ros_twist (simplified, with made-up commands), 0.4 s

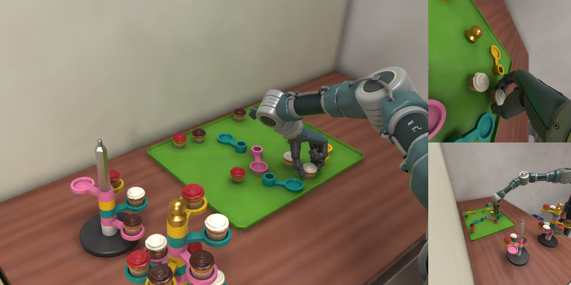R 306 -703 31, -28 19 -94, -56 -83 0, 34, tips 15 21 124, 24 70 125, 7 71 125, -10 40 65, -21 39 59. Base. Camera 228 339 778, 26 -79 -56, -94 -34 4

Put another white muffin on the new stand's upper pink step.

twist: {linear: {x: 0.000, y: 0.000, z: 0.016}, angular: {x: 0.00, y: 0.00, z: 0.00}}
gripper: {position: 0.018}
thumb: {thumb_x: 0.002, thumb_y: 0.002, thumb_z: -0.001}
index: {index_x: 0.000, index_y: 0.000, index_z: 0.000}
middle: {middle_x: -0.001, middle_y: -0.003, middle_z: -0.001}
ring: {ring_x: 0.000, ring_y: 0.000, ring_z: -0.007}
little: {little_x: 0.002, little_y: 0.001, little_z: -0.006}
cmd_vel: {linear: {x: 0.000, y: 0.000}, angular: {z: 0.000}}
